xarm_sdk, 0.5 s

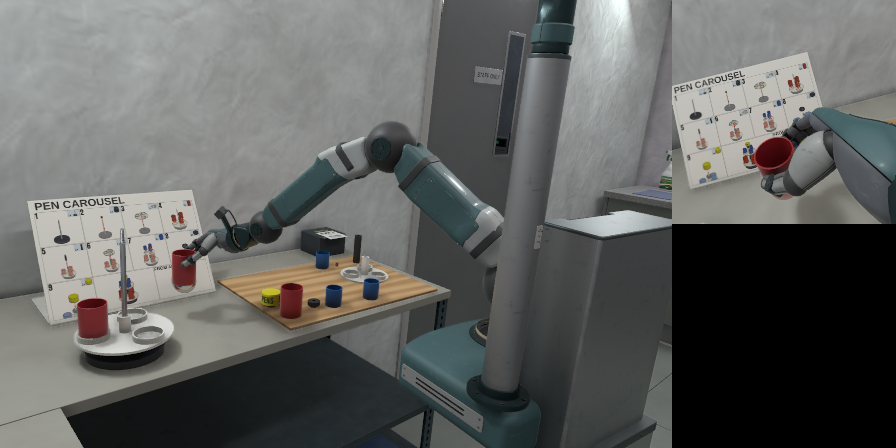R 722 374 149, 28 76 -59, 94 -34 0, 50, tips 15 12 124, 21 77 125, 4 78 125. Camera -502 788 564, 80 -55 -24, -55 -83 7
arm.set_servo_cartesian([721.8, 374.2, 149.0, 179.6, -53.8, 70.1])
arm.set_gripper_position(444)
arm.move_thumb(15.3, 12.5, 124.1)
arm.move_index(21.2, 77.5, 125.4)
arm.move_middle(3.7, 77.7, 125.1)

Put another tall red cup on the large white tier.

arm.set_servo_cartesian([667.6, 483.6, 141.3, 179.9, -54.0, 79.0])
arm.set_gripper_position(311)
arm.move_thumb(16.1, 23.5, 123.1)
arm.move_index(21.0, 70.4, 124.5)
arm.move_middle(3.7, 73.2, 124.1)
